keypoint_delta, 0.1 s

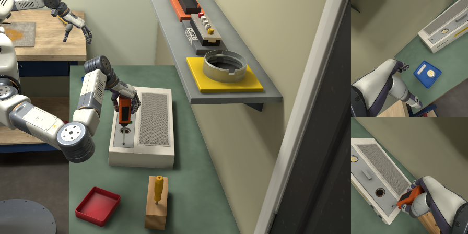R -100 938 1370, 0 100 -1, 94 0 34, 35, tips 19 23 124, 21 73 125, 4 72 125, -12 70 121, -28 68 109. L -382 947 1931, 1 100 0, -100 1 -9, 96, tips 15 12 123, 21 -106 124, 4 -106 125, -13 -107 122, -28 -104 102. Base. Camera 1179, 6 57 82, 99 -10 0

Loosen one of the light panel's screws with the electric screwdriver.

R501505500511499504484500494t500538485i500477493m500489497r500496499l500500500 L501500500 B500500500
